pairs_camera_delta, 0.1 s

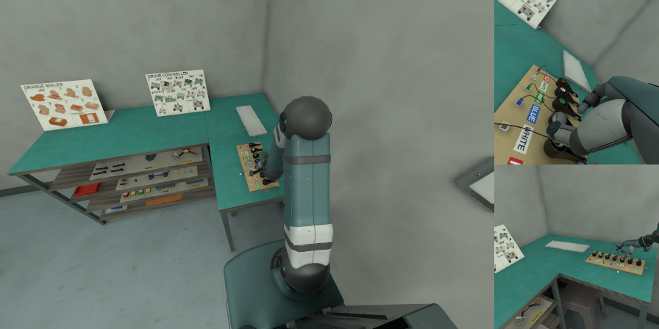R 75 -2 911, -9 37 93, 0 -93 37, 9, tips 42 42 110, 16 86 118, 5 47 96. Base. Head -14 49. Camera 746, 0 -66 -75

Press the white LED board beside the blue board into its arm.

position x=+0 y=+0 z=+0 rotation rx=-0.1 ry=+0.0 rz=+0.2 grip=+23 thumb thumb_x=+20 thumb_y=+55 thumb_z=-31 index index_x=+9 index_y=+53 index_z=-16 middle middle_x=-1 middle_y=+102 middle_z=+11 | base forward=+0 left=+0 turn_left=+0.0
